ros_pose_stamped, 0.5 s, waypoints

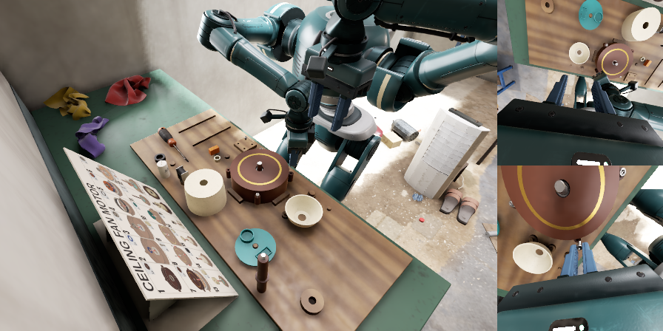R 314 109 933, -1 0 -100, -72 -69 1, 10. L 388 225 1175, 0 -2 -100, -2 -100 2, 46. Base. Camera 784 460 1485, -46 -54 -71, -75 66 -1
right_pose: {position: {x: 0.3145, y: 0.1092, z: 0.9326}, orientation: {x: 0.920, y: -0.391, z: -0.005, w: 0.005}}
right_gripper: {position: 0.0101}
left_pose: {position: {x: 0.3879, y: 0.2247, z: 1.1749}, orientation: {x: 1.000, y: -0.012, z: 0.003, w: 0.008}}
left_gripper: {position: 0.0457}
base: {forward: 0.0000, left: 0.0000, turn_left: 0.000}

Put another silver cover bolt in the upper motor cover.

right_pose: {position: {x: 0.3158, y: 0.1159, z: 0.9193}, orientation: {x: 0.920, y: -0.391, z: -0.004, w: 0.001}}
right_gripper: {position: 0.0080}
left_pose: {position: {x: 0.3873, y: 0.2240, z: 1.1753}, orientation: {x: 1.000, y: -0.012, z: 0.003, w: 0.008}}
base: {forward: 0.0000, left: -0.0001, turn_left: 0.000}
